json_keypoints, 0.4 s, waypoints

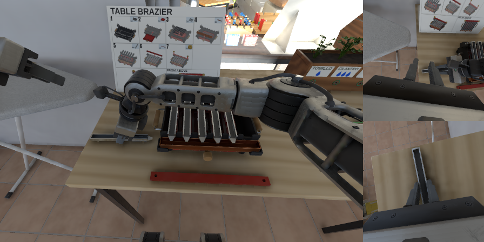R 393 192 19, -1 47 -88, 100 2 0, 19. L 414 302 210, 55 -15 -82, -27 -96 0, 28. Base. Head 1 49. Camera 118 2 410, 66 1 -75, 2 -100 0
{"right": {"points": [394.1, 135.6, 124.7, 373.5, 192.0, 18.9, 412.8, 192.6, 18.9]}, "left": {"points": [347.6, 320.4, 308.2, 407.6, 278.9, 210.0, 420.4, 324.7, 210.0]}, "base": [0.0, 0.0, 0.000], "head": [0.022, 0.853]}

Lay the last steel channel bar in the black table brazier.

{"right": {"points": [394.0, 135.7, 139.6, 383.0, 192.2, 33.9, 403.0, 192.5, 33.8]}, "head": [0.020, 0.852]}
